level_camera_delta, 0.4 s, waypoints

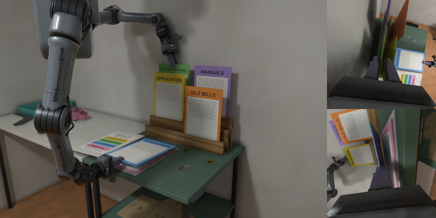R -210 556 1139, 57 6 82, -4 100 -5, 2. L 63 161 1574, 32 90 -29, -59 -5 -81, 24. Base. Camera 595, 0 26 96, 100 1 0

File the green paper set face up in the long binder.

R499511501501500500498 L500500500 B500500500
